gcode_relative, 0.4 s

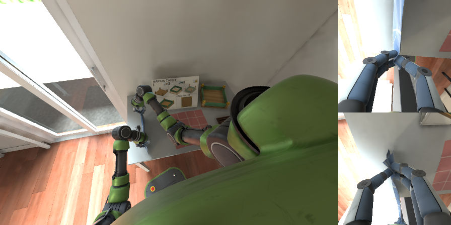R 633 -86 970, -1 -2 -100, -32 -95 2, 0, tips 0 -11 145, 12 1 146, -12 0 146. L 381 -2 969, 0 1 -100, -33 -95 -1, 0, tips 0 10 145, 12 -2 146, -12 -2 145. Base. Camera 95 -34 1726, 47 -27 -84, -50 -87 0

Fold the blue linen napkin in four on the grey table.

T1 G91 G1 X-16.4 Y-49.4 Z-45.5
T2 G91 G1 X-17.4 Y-49.2 Z-46.2
